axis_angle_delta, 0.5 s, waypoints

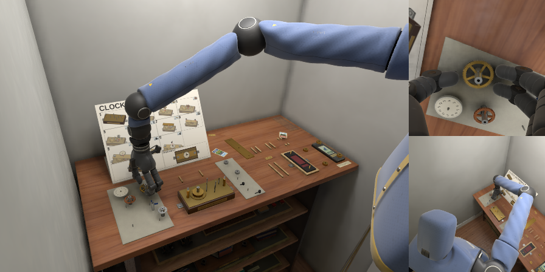R 886 24 888, 0 0 -100, -97 24 0, 52, tips 0 -38 162, 15 37 163, -15 36 164. Base. Camera 293 612 1630, 42 -74 -53, -86 -52 4

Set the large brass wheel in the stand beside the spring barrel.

position: 0.0 0.0 -1.0; rotation: -0.12 -0.05 0.99 0.7; gripper: 4.9; thumb: 0.0 0.3 -0.2; index: 0.0 -0.3 -0.2; middle: 0.0 -0.3 -0.2
base: 0.0 0.0 0.0
